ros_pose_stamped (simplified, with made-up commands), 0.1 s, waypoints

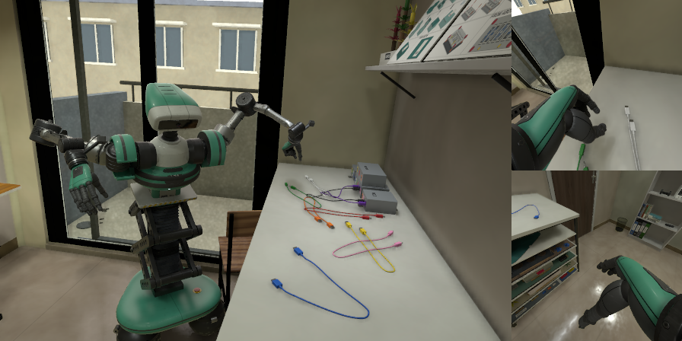R 416 -337 117, 15 44 -88, 94 -34 -1, 96, tips 15 -12 123, 21 106 124, 4 106 125, -13 107 122, -28 104 102. L 246 616 137, 1 47 -89, 100 -1 1, 12, tips 15 -28 124, 15 -66 126, 6 -44 74, -10 -40 66, -21 -40 59. Base. Camera 1565 -470 568, -81 51 -29, 52 85 5
right_pose: {position: {x: 0.4163, y: -0.3367, z: 0.1165}, orientation: {x: -0.795, y: -0.557, z: -0.194, w: 0.143}}
right_gripper: {position: 0.0960}
right_thumb: {thumb_x: 0.0150, thumb_y: -0.0120, thumb_z: 0.1231}
right_index: {index_x: 0.0211, index_y: 0.1056, index_z: 0.1242}
right_middle: {middle_x: 0.0040, middle_y: 0.1063, middle_z: 0.1253}
right_ring: {ring_x: -0.0125, ring_y: 0.1067, ring_z: 0.1216}
right_little: {little_x: -0.0281, little_y: 0.1044, little_z: 0.1022}
left_pose: {position: {x: 0.2461, y: 0.6161, z: 0.1369}, orientation: {x: -0.688, y: -0.685, z: -0.172, w: 0.167}}
left_gripper: {position: 0.0125}
left_thumb: {thumb_x: 0.0149, thumb_y: -0.0277, thumb_z: 0.1243}
left_index: {index_x: 0.0149, index_y: -0.0664, index_z: 0.1258}
left_middle: {middle_x: 0.0063, middle_y: -0.0441, middle_z: 0.0735}
left_ring: {ring_x: -0.0095, ring_y: -0.0401, ring_z: 0.0655}
left_little: {little_x: -0.0210, little_y: -0.0396, little_z: 0.0593}
base: {forward: 0.0000, left: 0.0000, turn_left: 0.000}

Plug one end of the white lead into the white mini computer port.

right_pose: {position: {x: 0.4165, y: -0.3365, z: 0.1173}, orientation: {x: -0.795, y: -0.557, z: -0.194, w: 0.143}}
left_pose: {position: {x: 0.2456, y: 0.6157, z: 0.1369}, orientation: {x: -0.687, y: -0.687, z: -0.176, w: 0.161}}
left_gripper: {position: 0.0129}
left_thumb: {thumb_x: 0.0150, thumb_y: -0.0278, thumb_z: 0.1243}
left_index: {index_x: 0.0151, index_y: -0.0668, index_z: 0.1257}
left_middle: {middle_x: 0.0062, middle_y: -0.0442, middle_z: 0.0738}
left_ring: {ring_x: -0.0096, ring_y: -0.0402, ring_z: 0.0651}
left_little: {little_x: -0.0218, little_y: -0.0396, little_z: 0.0595}
base: {forward: -0.0016, left: 0.0067, turn_left: 0.000}
